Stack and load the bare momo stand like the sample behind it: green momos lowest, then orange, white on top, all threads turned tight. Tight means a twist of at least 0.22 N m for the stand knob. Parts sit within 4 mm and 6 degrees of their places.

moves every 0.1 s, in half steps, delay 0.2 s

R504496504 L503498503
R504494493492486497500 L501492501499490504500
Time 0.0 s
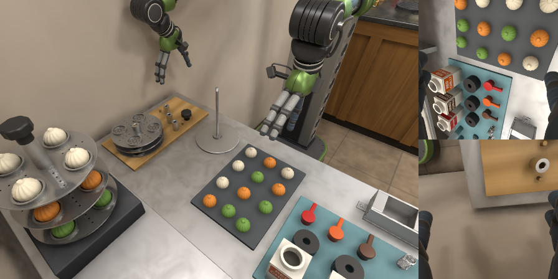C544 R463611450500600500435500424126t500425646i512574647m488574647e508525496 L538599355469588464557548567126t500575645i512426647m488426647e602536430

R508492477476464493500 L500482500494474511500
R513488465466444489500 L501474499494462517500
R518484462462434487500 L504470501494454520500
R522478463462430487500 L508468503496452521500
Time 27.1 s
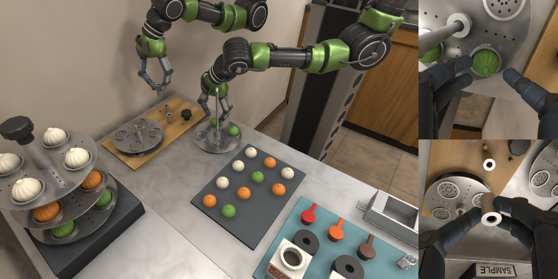C544 R454604414505595470599490487010t500486645i512514646m488514646e532573482 L497630411500600500413500550036t500527645i512474646m488474647e599574410

L428492414500496500500
R504494499 L459498386500490500500
R521472493 L507502374500482500500
R542450486501500501500 L546502377499476501500
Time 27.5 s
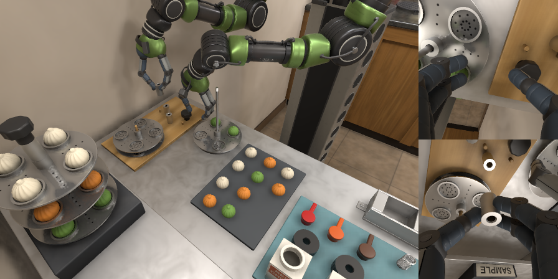C544 R453604414505595470599490487010t500486645i512514646m488514646e532573482 L482625406500600500413500550047t500532645i512469646m488468647e584569407

R573438474 L579504387499470501500
R599438466504500501500 L597502399499468501500
R617444459 L606504408500468500500
R623452456504500501500 L611504413500468500500
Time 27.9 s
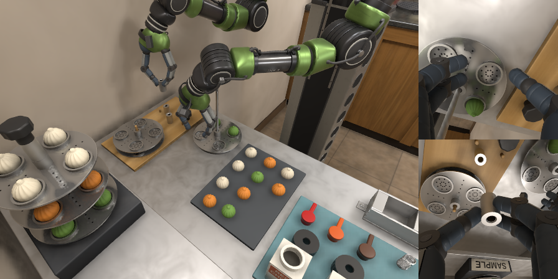C544 R457599413505595471599491487010t500486645i512514646m488514646e533574481 L484626387500600500409500540047t500532645i512469646m488468647e586570402

R624458454 L613504415499468499500
R623462456504500501500 L613504415499468499500
R614468459 L611506416499468499500
R602476463503500500500 L609508419499470499500
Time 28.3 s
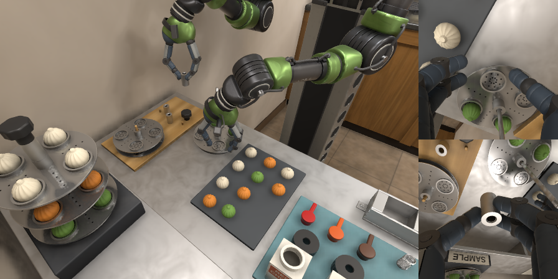C544 R479589404504596473599492486010t500486645i512514646m488514646e538574480 L504627369500600501402500520047t500532645i512469646m488468647e600574402

R575488473 L592512433499474499500
R551500483 L569514450499482499500
R527510493 L539510472499488499500
R510516499 L517504489
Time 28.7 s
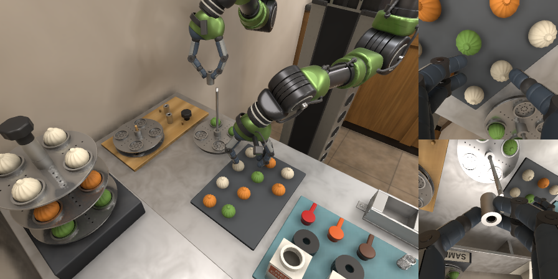C544 R496585397503597475599494486010t500486645i512514646m488514646e541574477 L523628355500600500400500502047t500532645i512469646m488468647e610575405

R501514501
R500514503t500512495
R500512503
R503512503
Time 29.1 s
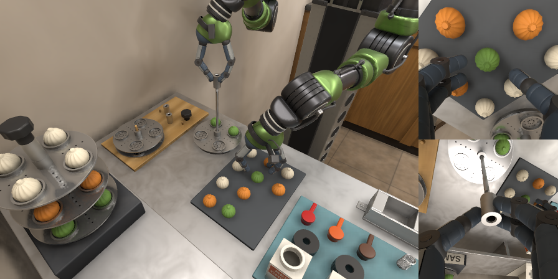C544 R500587396503597475599493486010t500486645i512514646m488514646e542574478 L527630351500600500400500497047t500532645i512469646m488468647e612576406

R501508501
hold
hold
hold
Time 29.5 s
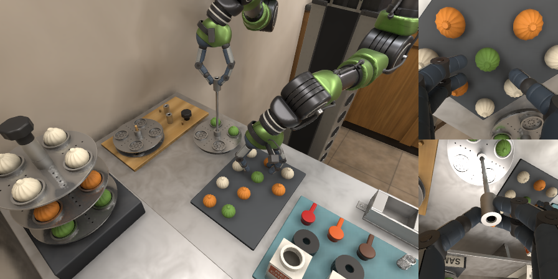C544 R500589396503597475599493486010t500486645i512514646m488514646e542574479 L527630351500600500400500497047t500532645i512469646m488468647e612576406

R501522504 L501526501t500496500i500504500m500505500
R503550503 L501550501t500488500i500512500m500513500
R503584503499500501500 L501552501
R501604501 L501534501t500498500i500502500m500502500
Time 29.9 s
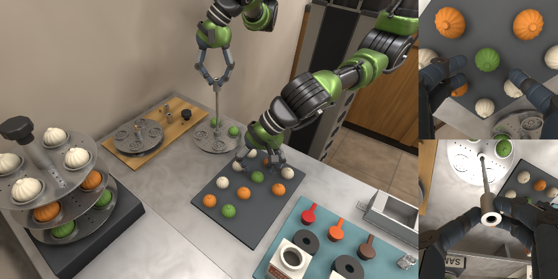C544 R499590396503597475599493486010t500486645i512514646m488514646e543574479 L527631351500600500400500497046t500532645i512469646m488469647e612576406

R501616501 L501516501t500495499i500504499m500505499
R501618501499500501500 Lt500499500i500501500m500502500
R503612503 L501498501t500494499i500505499m500506499
R503600503 L501492501t500492498i500506499m500507498
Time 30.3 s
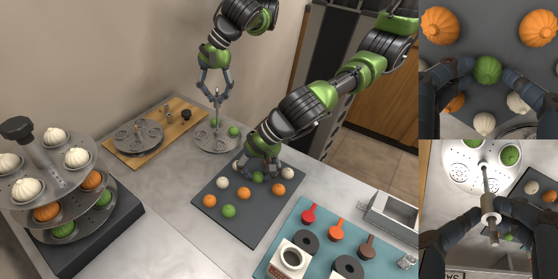C544 R500606396503597475599493486010t500486645i512514646m488514646e545575485 L527638351501600500400501497030t500524645i512477646m488477647e612576405

R501576501 L501478501
R501552501 L501462501m500507498
R501530501 L501446501
R501516501 L501438501i500506498
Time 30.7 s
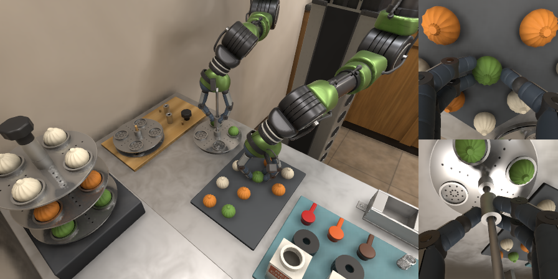C544 R500624396503597475599494486010t500486645i512514646m488514646e546576489 L527637351500600500400500497026t500522645i512479646m488479647e612576405

L501452501
L501472501
hold
hold
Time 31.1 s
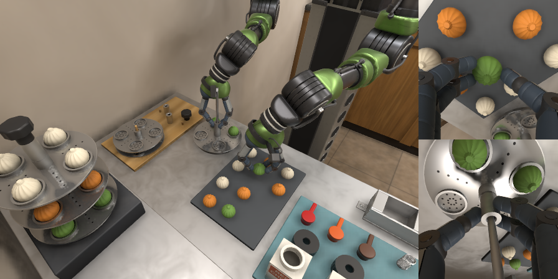C544 R500629396502597474599494486010t500486645i512514646m488514646e546576489 L527628351500600500400500497026t500522645i512479646m488479647e612576406

hold
hold
Rt500509497i500491496m500491497
R501498501t500503499i500497499m500497499
R501494501t500499500i500501500m500501500
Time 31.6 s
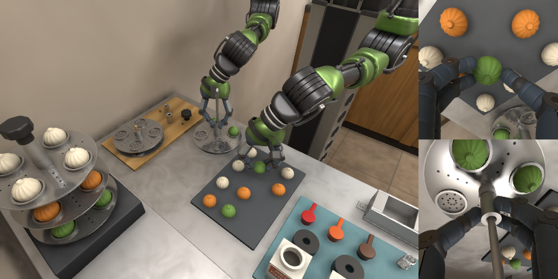C544 R500629396502597474599494486010t500486645i512514646m488514646e546576489 L528627351500600500400500497026t500522645i512479646m488479647e612576405

R500490503t500498500i500502500m500502500
R501480507t500497500i500503500m500503500
R503468517t500496500i500504500m500504500 L497498506500502500500
R504452541t500487500i500512500m500512500 L479500524500504500500
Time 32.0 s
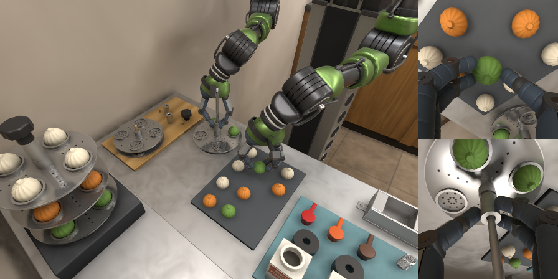C544 R500628396502597474599494486015t500484645i512516646m488516646e546576489 L528627351501600500400500497026t500522645i512479646m488479647e612576405

R500442562t500489500 L458500548500510500500
R472454562 L441502565500522500500
R435476546 L432502574500534503500
R402492516 L431502575501544501500
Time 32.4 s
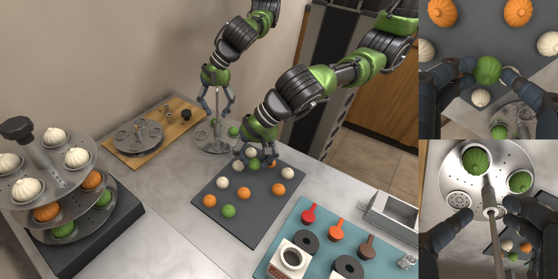C544 R500620403502597474599494486035t500473645i512525646m488526646e548576493 L523627355501600500400501501026t500522645i512479646m488479647e611576405

R384500489 L430502574501546501500
R377500474499500501500 L431504575500548500500
R375500469497498500500 L431504575500548500500
R377498471496498501500 L432502577501548501500
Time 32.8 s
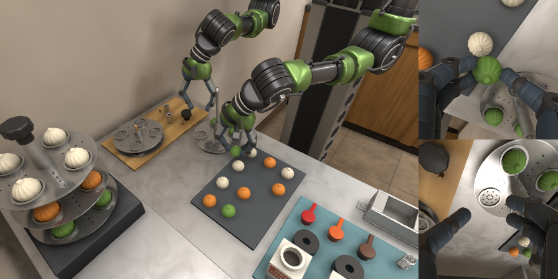C544 R483618405503597474599493486039t500471645i512528646m488528646e546576491 L511628368500600500403500525026t500522645i512479646m488479647e606575404

R377498471494496503500 L432500577501546501500
R377500471494496503500 L432502577501546501500
R377502471494496503500 L431504575501546501500
R378506469494498500500 L432508574501546501500
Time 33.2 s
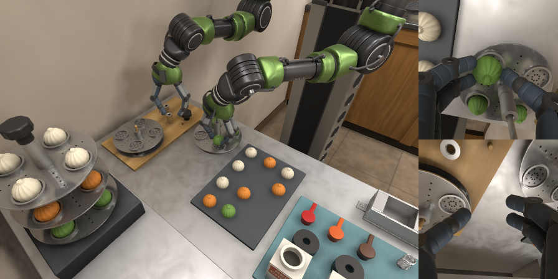C544 R462618400503596472599493488039t500471645i512528646m488528646e535574480 L499628381500600500414500551026t500522645i512479646m488479647e597573403

R385512471494498500500 L438512568501544501500
R408518476496498501500 L459524547500530500500
R438524486496498501500 L480534523
R467518493 L497532508
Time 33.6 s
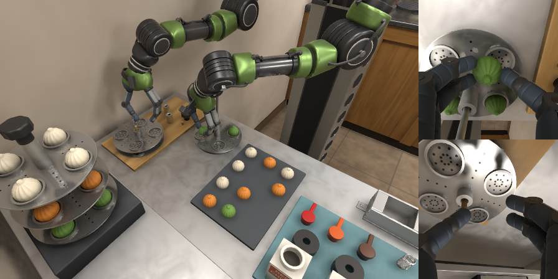C544 R441620395504595469599492490039t500471645i512528646m488528646e522568470 L488630393500600500431500572026t500522645i512479646m488479647e585569402

L503520503
L504508501
L503502500
hold
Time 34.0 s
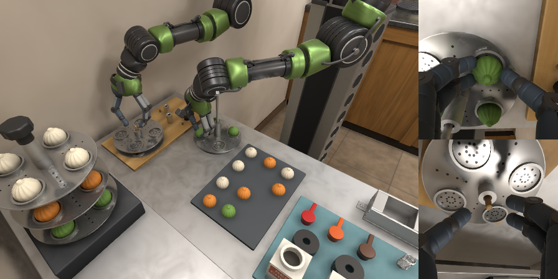C544 R435623394504595468599492491039t500471645i512528646m488528646e515565467 L486635395500600500433501575026t500522645i512479646m488479647e582568402

hold
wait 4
R504498499 L504498499
hold
hold
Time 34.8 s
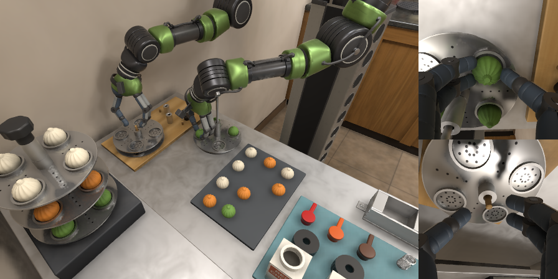C544 R435623394504595468599493491039t500471645i512528646m488528646e515565467 L486636395500600500433500574026t500522645i512479646m488479647e582568402

hold
R503524500t500504500i500497500m500496500 Lt500494498i500504499m500505498
R501548501t500511500i500489500m500489500 Lt500498500i500501500m500502500
R503550503t500511500m500489500 L501496501t500501500i500499500m500499500
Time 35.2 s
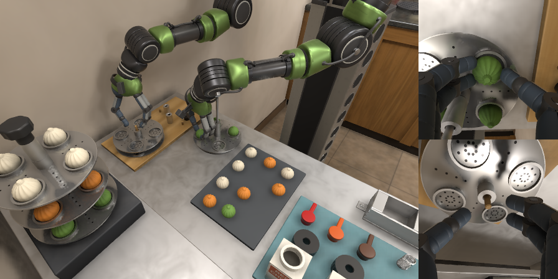C544 R435623393504595468599493491039t500471645i512528646m488528646e515565467 L487636395500600500433500574026t500522645i512479646m488479647e582568402

R501532501t500511500i500489500m500489500 L501490501t500502500i500498500m500498500
R503514500t500502500i500499500m500498500 L501474501t500503500i500497500m500497500
Rt500508497i500496498m500495498 L506458494t500504500i500496500m500495500
Rt500514493i500491496m500490495 L514454463500488500500t500508500i500492500m500491500
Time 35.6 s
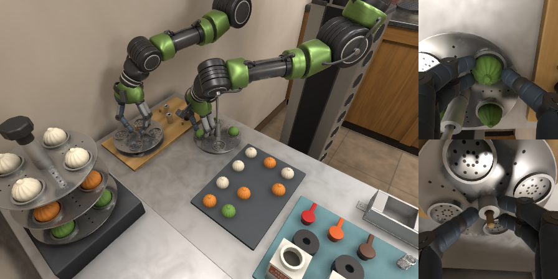C544 R435630393504595468599493491021t500481645i512519646m488519646e515565466 L487636395500600500433500574028t500523646i512478647m488478647e582568402

R504498501501500501500t500519491i500486495m500485494 L524460428500472500500t500507500i500493500
R503494500506498497500 L532474394500460500500i500494500
R503484500511498494500 L536486378500456500500
R503466500 L539494373500456500500t500501500
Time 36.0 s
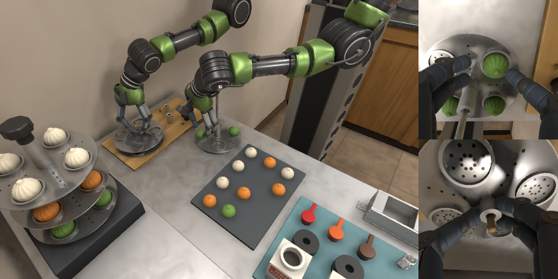C544 R435632393504595468599493491013t500485644i512516645m488515645e515564466 L488629390500600500429500570042t500530646i512472647m488471647e584569401

R503446500 L540498371500454500500
R504434501 L540500371499454501500
R506428506501500499500 L540500371499454501500
R517418520 L540500371497454500500
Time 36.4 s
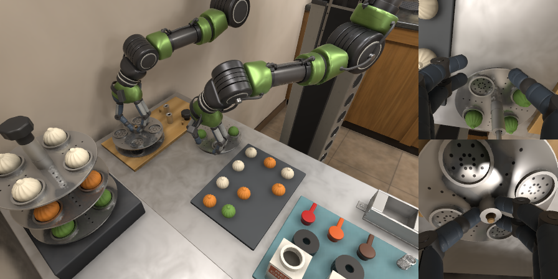C544 R435628393507596472599491491012t500485644i512515645m488514645e513563465 L494627368500600501413500549047t500532646i512469647m488469647e588569396

R530408535i500487495 L539500373499454499500
R538404547 L539502373499454499500
R540410548 L536504378499456501500
R528436534 L531508398499464501500
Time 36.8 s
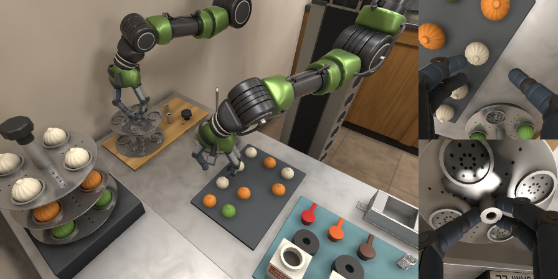C544 R437614396507596473599490491012t500485643i512516645m488514645e516565467 L500628346500600500403500523047t500532646i512469647m488469647e589569390

L525512424497472500500
R506488506 L515510456
L507504479499492499500
hold
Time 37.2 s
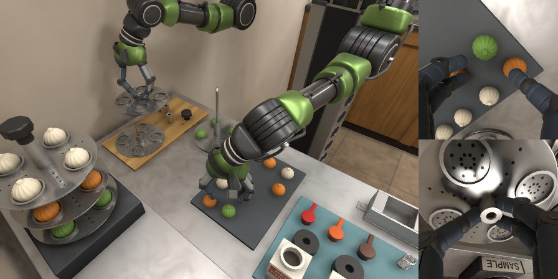C544 R442603402507596473599491491012t500485643i512516645m488514645e519568470 L505629327500600501400500501047t500532646i512469647m488469647e588566384

L501498501
hold
hold
hold
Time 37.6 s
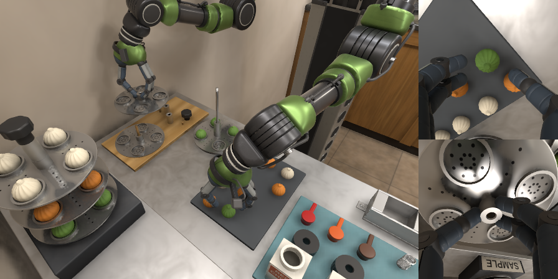C544 R442602402507596473599490491012t500485643i512516645m488514645e519568470 L506630324500600500400500497047t500532646i512469647m488469647e588566383

hold
Rt500516493i500486494 L500498503
R500498503
L500498503
hold
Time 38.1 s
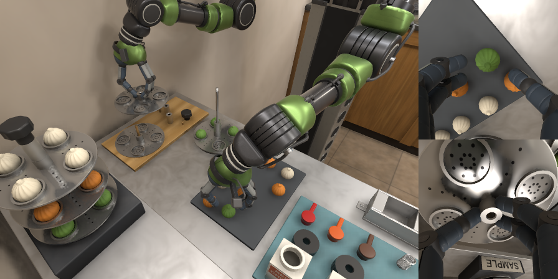C544 R442602402507596473599490491012t500485643i512515645m488514645e519568470 L506630325500600500400500497047t500532646i512469647m488469647e588566383

R501498501
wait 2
L501526501t500491500i500508500m500509500
L501550501t500488500i500512500m500513500
L503552500i500512500
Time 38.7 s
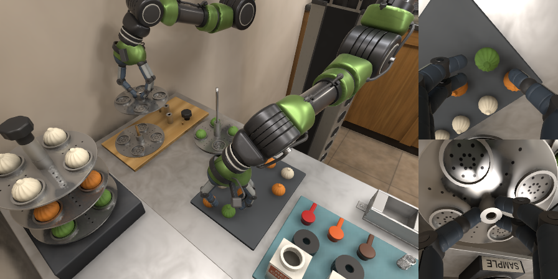C544 R442603402507596473599490491012t500485644i512515645m488514645e519567470 L505630325500600500400500497047t500532646i512469647m488469647e588566383

L503534500t500496499i500503499m500503499
Lt500497500i500503500m500503500
Lt500497499m500503499
L501498501t500494498i500505499m500507498
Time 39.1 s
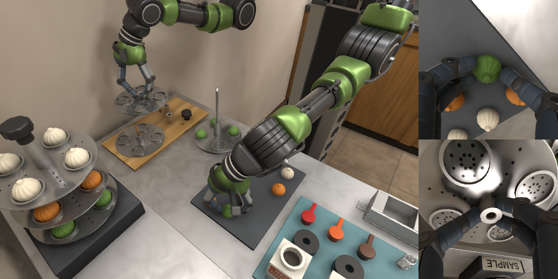C544 R442603402507596473599490491012t500485644i512515645m488514645e519567470 L505637325501600500400501497026t500522646i512479647m488479647e587565382

L501494501t500491497i500507498m500508498
L501480501
L501464507
L500450531t500492498
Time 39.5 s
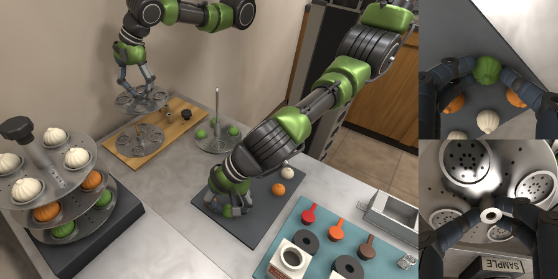C544 R442603402507596473599490491012t500485644i512515645m488514645e519567470 L505638325500600500400500497025t500521645i512479647m488479647e586565382

L497446562
L493458592
L492472610500502500500
Rt500515494i500485494m500488496 L492488619
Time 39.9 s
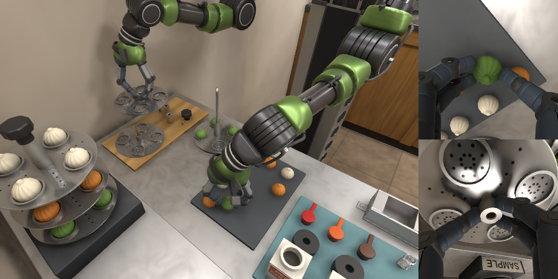C544 R442603402507596473599490491012t500485644i512515645m488514645e519568470 L505631329500600500400500497025t500521645i512479647m488479647e589567385

L492494622500504500500
L491500623
L492500624
L492502624501502501500
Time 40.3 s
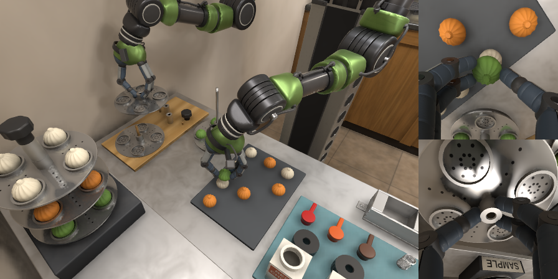C544 R442603402507596473599490491012t500485644i512515645m488514645e519567470 L504628348500600499400500498025t500521645i512479647m488479647e594571395

L492504622
L492512613501502501500
L493520598
L497530565
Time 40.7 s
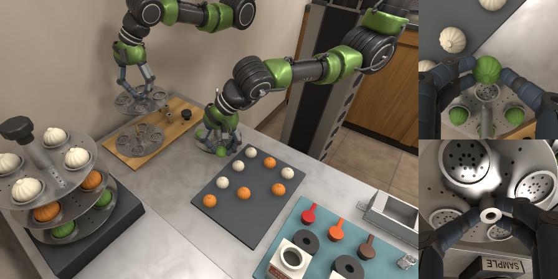C544 R442603402507596473599490491012t500485644i512515645m488514645e519567470 L502628369500600500400500500025t500521645i512479647m488479647e600574403

L499538533
L501532510
L503522503
L503510500
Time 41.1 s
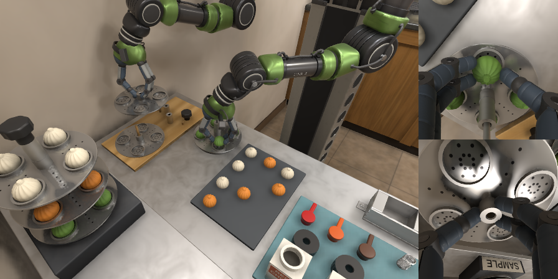C544 R442603402507596473599490491012t500485644i512515645m488514645e519567470 L501633382500600500400500500025t500521645i512479647m488479647e602574406

hold
hold
hold
hold
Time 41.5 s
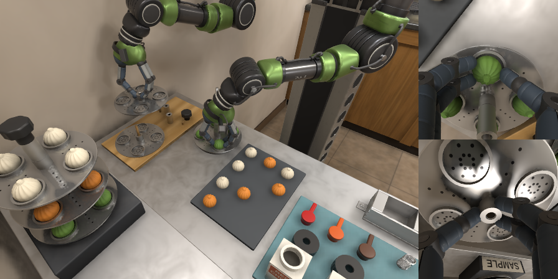C544 R442603402507596473599490491012t500485644i512515645m488514645e519567470 L501636382500600500400500500025t500521645i512479647m488480647e602574406

hold
L503500500
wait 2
L503498500t500496499i500503499m500504499
R506494500 Lt500499500i500500501m500500501
R520474500i500485493 L503496500t500502500i500498500m500498500
R540452497 L503492500t500503500i500497500m500497500
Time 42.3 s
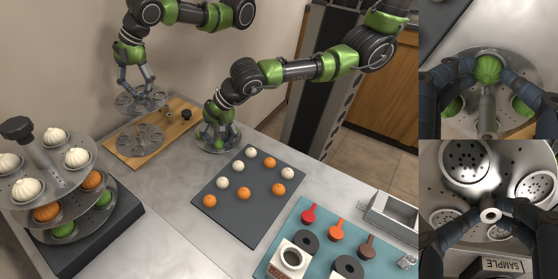C544 R442603402507596473599490491012t500485644i512515645m488514645e519567470 L501636382500600500400500500025t500521645i512479647m488480647e602574406

R571440494 L503474500t500504499i500496499m500496499
R600442493 L504458496500502500500t500508500i500492500m500492500
R620450492 L514454466500504500500t500508500i500492500m500491500
R629458490 L527462433500508500500m500493500
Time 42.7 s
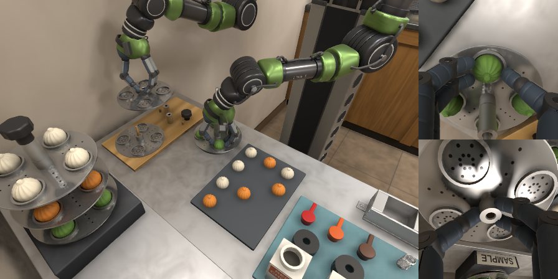C544 R447597401507596473599490491012t500485644i512515645m488514645e521568471 L501634382500600500400500500031t500524645i512476647m488477647e602574406

R631464490500504500500 L536474404500514500500i500497500
R633468488503508500500 L541486388500518500500
R633472488503510500500 L543496380500520500500t500501500
R631476490504510499500 L545500378500520500500
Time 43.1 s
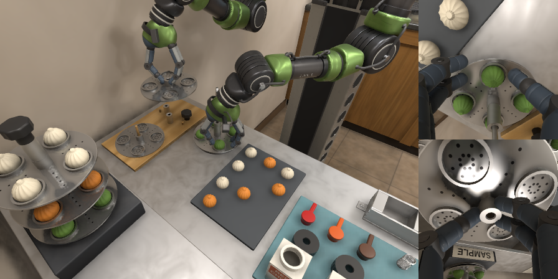C544 R468589399506596473599491491012t500485644i512515645m488514645e531571473 L505628373500600500400500505046t500532645i512469647m488469647e603574404

R622488491503510497500 L545502381499520501500
R606498493501508499500 L542504387497520500500
R574512497501506499500 L536510407499514499500
R544518498 L527512431499508499500
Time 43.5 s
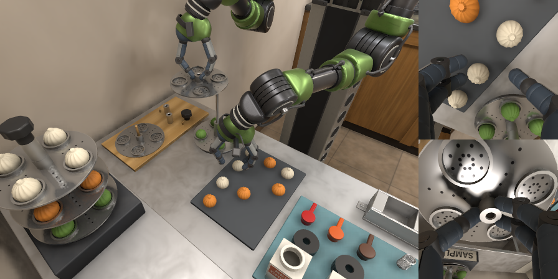C544 R490585397505597474598491485012t500485644i512515645m488514645e538573475 L512628352500600501401500516047t500532645i512469647m488468647e600573398

R518520501 L515510462
R507518501 L507504484
R503516503
R501512501 L501498501
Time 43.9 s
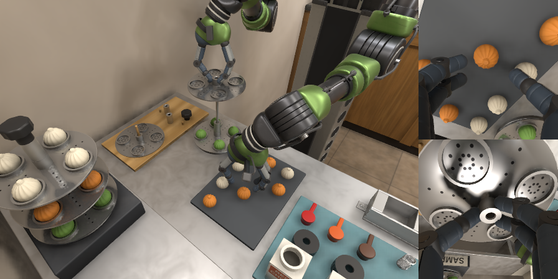C544 R499587396504597475598491482012t500485644i512515645m488514645e542574478 L516629339500600500403500523047t500532645i512469647m488468647e598572392

R501512501
R501512501
hold
hold
